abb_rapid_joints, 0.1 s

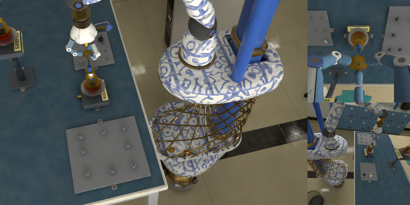R joints -26 19 -29 96 10 67 -67, 509 23 1056, 1 0 -100, 48 88 1, 31, tips 0 -24 132, 20 11 132, -20 11 132. Torso joints 531. Base. Camera 519 946 2028, -16 -55 -82, -97 24 3
MoveAbsJ [-25.6,19.4,-28.6,95.6,10.1,67.1,-66.7], vmax, fine, tool0;
g_MoveTo 30.6;
Set_thumb [0.0,-24.4,132.2];
Set_index [20.0,10.6,132.3];
Set_middle [-20.2,10.8,132.3];
Set_torso [530.6];
Set_base [0.0,0.0,0.0];

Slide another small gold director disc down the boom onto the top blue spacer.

MoveAbsJ [-25.4,19.8,-28.3,96.7,10.3,65.5,-66.9], vmax, fine, tool0;
g_MoveTo 16.0;
Set_thumb [0.0,-21.8,130.1];
Set_index [16.2,8.5,130.3];
Set_middle [-16.9,7.9,129.8];
Set_base [-0.1,0.0,0.0];
